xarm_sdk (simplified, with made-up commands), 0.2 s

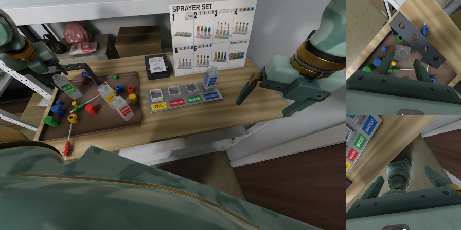R 397 -156 201, -1 0 -100, 0 -100 0, 110. L 355 575 141, 19 29 -94, 86 -52 1, 58. Base. Head 18 60. Camera 154 21 457, 48 15 -87, 31 -95 0
right.set_servo_cartesian([397.4, -155.9, 201.2, 179.8, 0.6, 0.0])
right.set_gripper_position(850)
left.set_servo_cartesian([355.3, 574.5, 141.3, 179.3, -20.0, 59.0])
left.set_gripper_position(449)
base.move(0.0, 0.0, 0.0)
head.move(18.0, 59.9)

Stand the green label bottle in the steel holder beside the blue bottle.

right.set_servo_cartesian([397.7, -156.0, 201.0, 179.8, 0.6, 0.0])
left.set_servo_cartesian([358.6, 585.1, 114.8, 179.4, -20.1, 59.0])
